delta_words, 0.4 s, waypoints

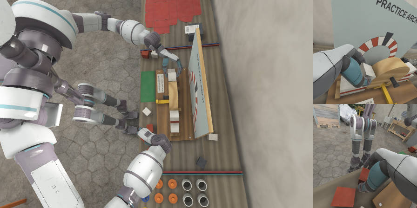R -190 968 56, -18 97 -16, -67 0 75, 65, tips 21 15 153, 30 101 155, 5 99 155. L 9 862 478, 1 67 -74, -100 0 -2, 49, tips 22 -22 153, 30 -91 155, 5 -91 155. Base. Camera 1024, -11 95 30, 99 11 0

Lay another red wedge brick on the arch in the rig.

R down 7 tipaway 0 close 14t500507500i500491500m500492500 L left 1 down 1 near 2 tipaway 0 close 14t502480497i500512498m500507498 B500500500
